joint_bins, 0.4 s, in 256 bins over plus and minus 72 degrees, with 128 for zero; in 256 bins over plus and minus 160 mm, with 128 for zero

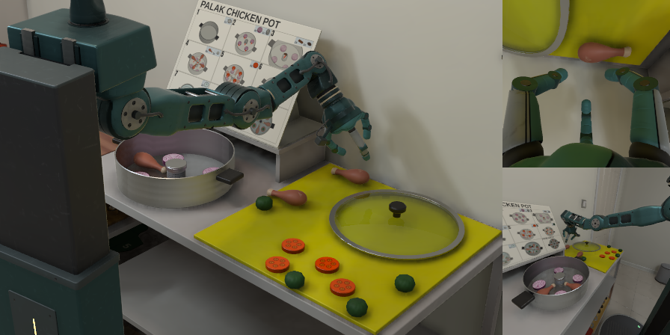R joints 10 67 34 -44 -94 -55, 726 -211 116, 46 -24 -86, 61 78 10, 66, tips 0 -42 153, 36 21 152, -35 20 152. Torso joints 620. Base. Camera -947 -932 978, 76 47 -46, 53 -85 1

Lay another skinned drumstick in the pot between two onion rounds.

128 120 140 124 158 62 114 128 128 128 128 128 128 128 128 128 128 128 128 128
